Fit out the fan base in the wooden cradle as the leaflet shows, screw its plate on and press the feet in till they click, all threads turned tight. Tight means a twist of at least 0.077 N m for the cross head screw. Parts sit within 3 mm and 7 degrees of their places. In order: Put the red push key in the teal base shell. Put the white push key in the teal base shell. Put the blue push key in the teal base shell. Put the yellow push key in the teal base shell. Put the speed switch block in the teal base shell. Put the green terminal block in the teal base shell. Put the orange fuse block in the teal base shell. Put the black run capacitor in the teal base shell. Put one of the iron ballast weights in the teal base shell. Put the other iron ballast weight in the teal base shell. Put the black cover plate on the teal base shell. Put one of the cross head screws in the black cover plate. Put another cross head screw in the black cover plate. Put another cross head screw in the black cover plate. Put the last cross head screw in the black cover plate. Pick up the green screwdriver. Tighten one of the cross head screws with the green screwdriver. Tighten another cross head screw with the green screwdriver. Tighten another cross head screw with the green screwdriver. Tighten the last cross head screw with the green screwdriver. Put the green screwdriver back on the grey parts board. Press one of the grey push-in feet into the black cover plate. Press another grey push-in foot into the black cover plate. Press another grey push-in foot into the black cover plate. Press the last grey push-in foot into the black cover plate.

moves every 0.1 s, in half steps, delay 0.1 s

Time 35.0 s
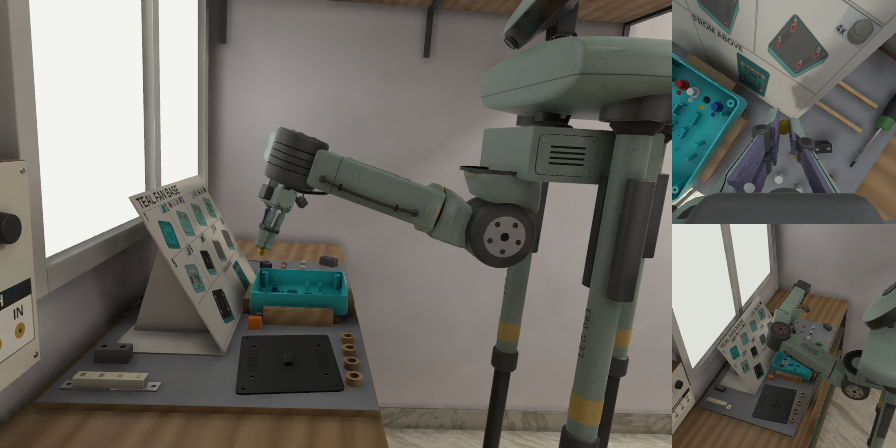C511 R459563520474594479436499577011e485507443

R515488380496464499500
R524484384496466501500
R534484395496468501500
R542492423496474501500
R543508454498480502500e508502467
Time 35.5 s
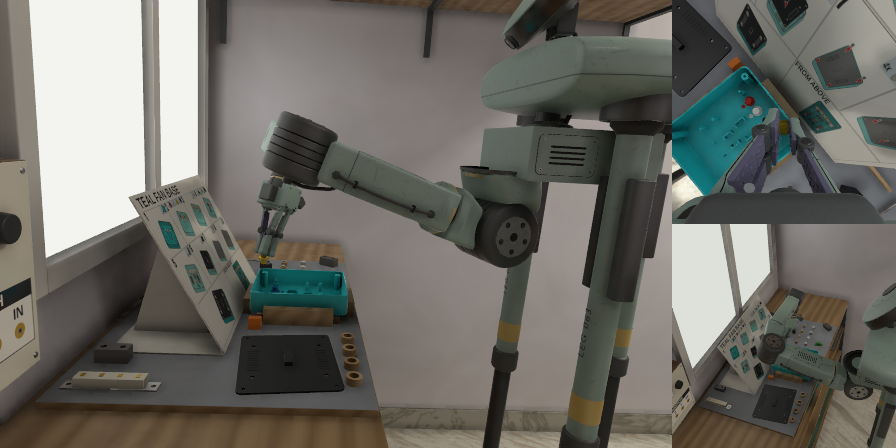C511 R466560492480593470417500555011e489502421

R533540481498482502500
R520570492498482500500
R509572498498490500500
R502554500
R500528500
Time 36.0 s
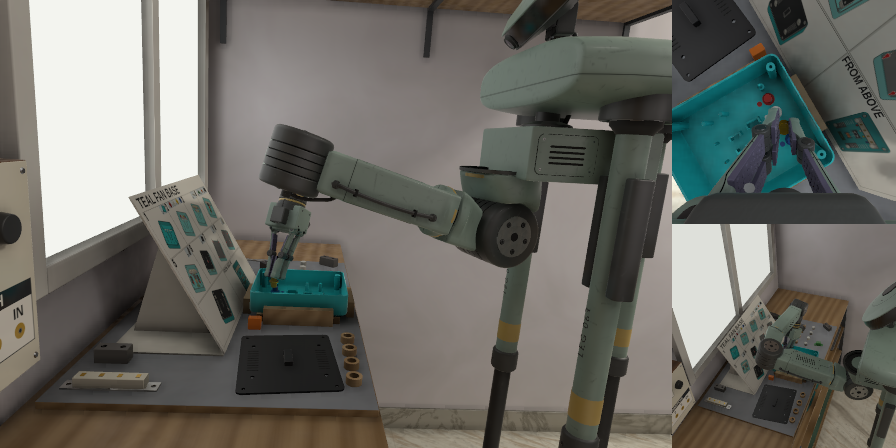C511 R471574490483593466411500546011e487508420

R500512500
hold
hold
R502504500
R502508500
R500510500
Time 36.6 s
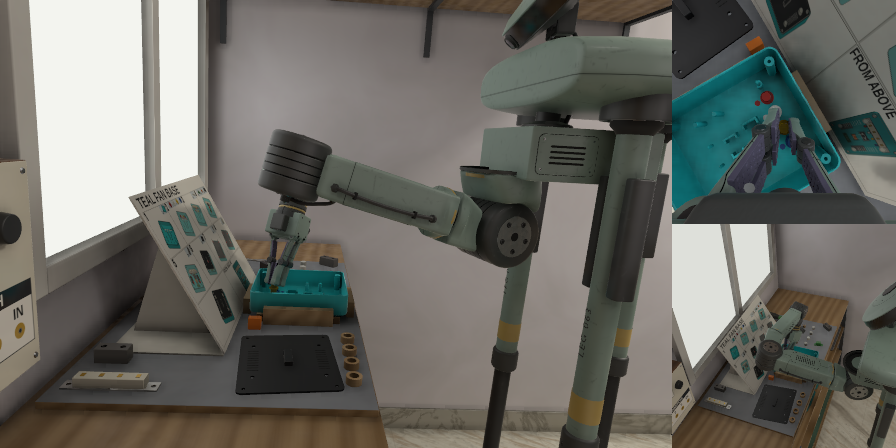C511 R472576490483593467411500546011e486509420

R500510500
R500508498500498500500
hold
hold
hold
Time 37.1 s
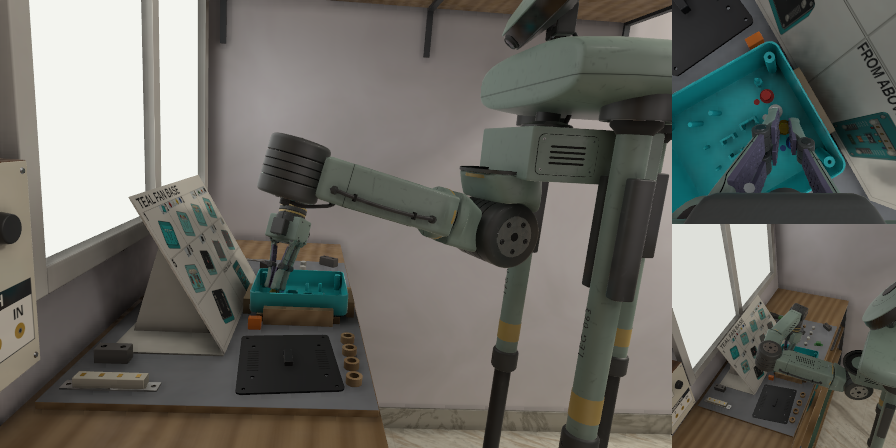C511 R472578489483593467411500545011e486510420

R500508500
R500516500500500500510e501492504
R500514500500500500505e503486505
Re502494502
hold
hold
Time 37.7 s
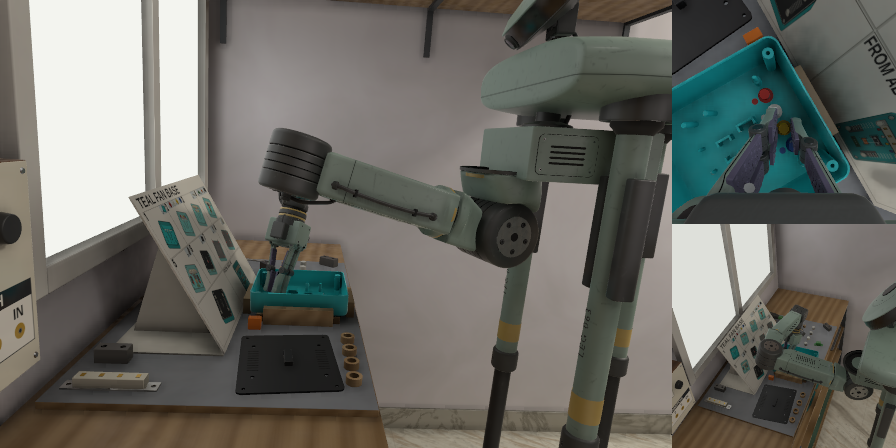C511 R472580489483593466411500545017e486509421

hold
R500466500
R498434500500502500500
R485432493500506498500
R470456479501510494519
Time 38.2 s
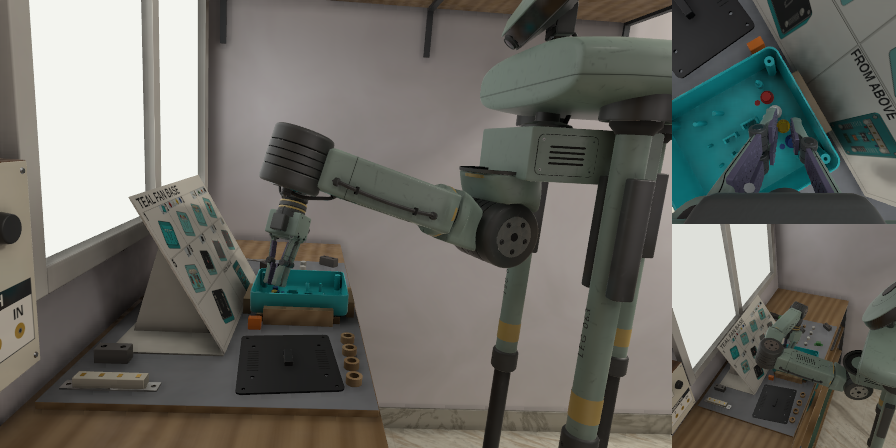C511 R471571489482593467411500546017e488504419

R459482446502516490500
R460498413503520488500
R475504392505524489500
R490504383505526489500
R498502374505528487500
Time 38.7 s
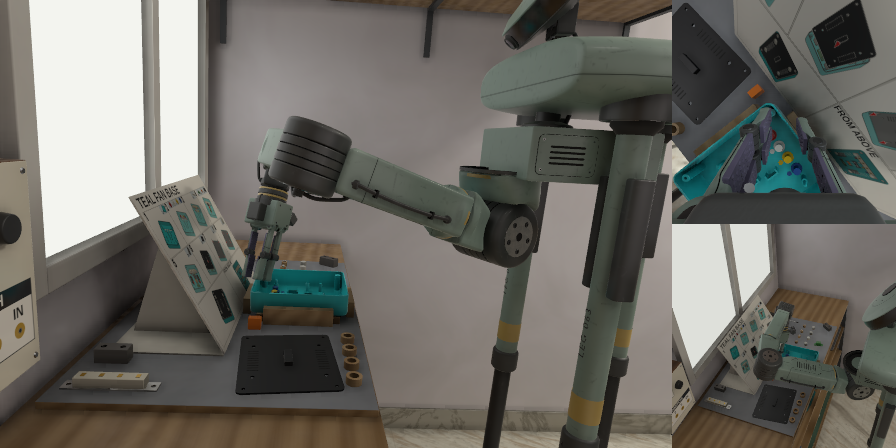C511 R463568469486595473421506561036e498506396

R502500375505530487500e577526386
R505500378505532487500e583530396
R505502380505530487500
R501500377507530487500
R494500380507532489500
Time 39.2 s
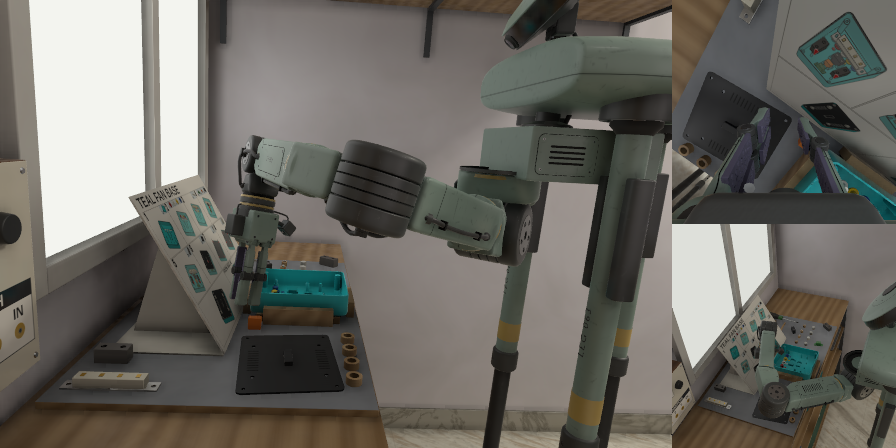C511 R463568436491598482442509581036e520513369

R478498378507532489500
R462498387507532489500
R435498407506532491500
R412498427508530494500
R393502447508530494500
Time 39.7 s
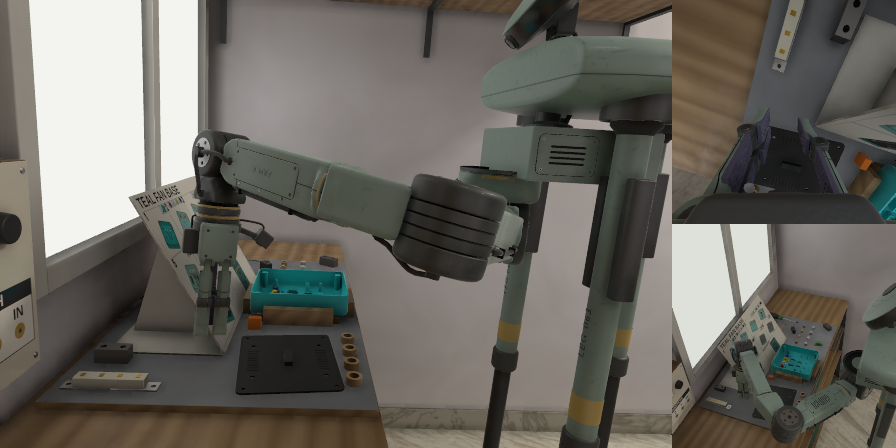C511 R453567407496600492469506595036e529519363

R387508464505528495500
R390524479505526497500
R410542490505522497500
R445550498502516498500
R477548503500508502500
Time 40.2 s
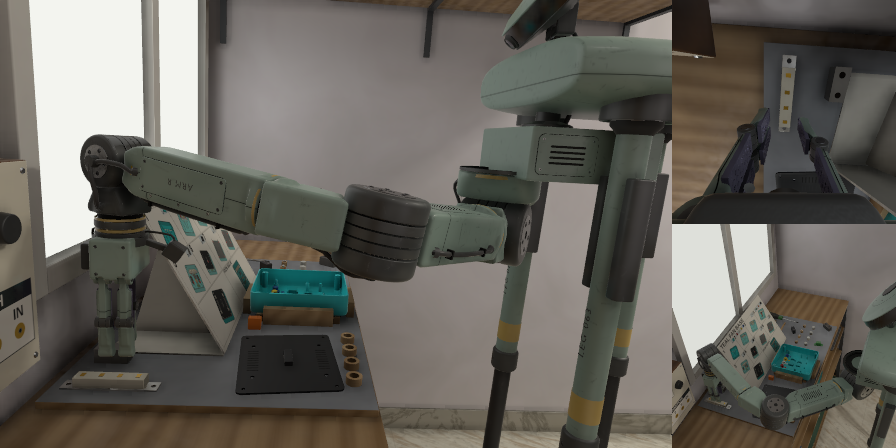C511 R427574398501600500492500600036e512524374

R493530505500504502500
hold
hold
hold
R500514502
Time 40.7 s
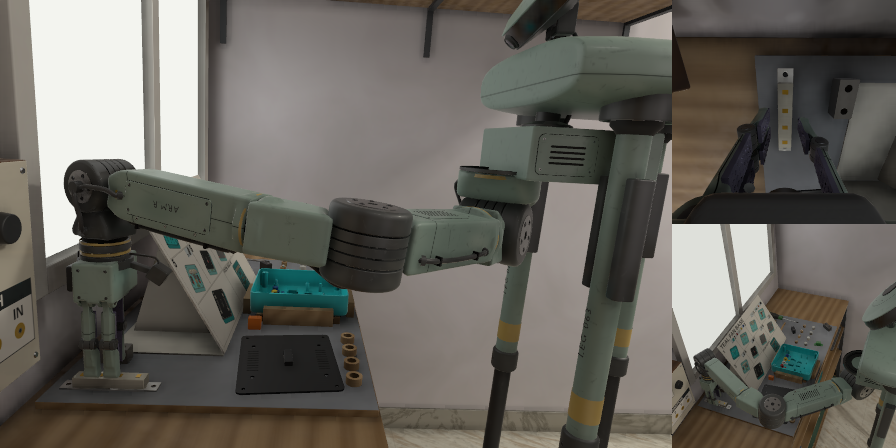C511 R425579399500600500495500600036e512526374

R500528502
R500532502
R500526502
R500514502
R500506500
